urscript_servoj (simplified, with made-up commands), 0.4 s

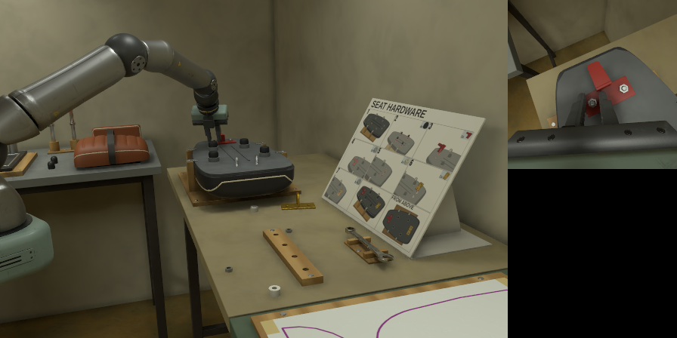R joints 8 59 32 57 -17 41 -24, 807 154 121, 41 31 -86, 62 -79 0, 21. Torso joints 508. Base. Camera -273 -1050 418, 70 67 -25, 68 -73 -4
servoj([0.1317, 1.0381, 0.5662, 1.0015, -0.2907, 0.7163, -0.4262])
rq_move(207)
set_torso([0.508])
set_base([0.000, 0.000, 0.0000])

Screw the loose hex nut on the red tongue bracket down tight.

servoj([0.1531, 1.0659, 0.6121, 0.9646, -0.2870, 0.7611, -0.5264])
rq_move(255)
set_base([0.000, 0.000, -0.0001])
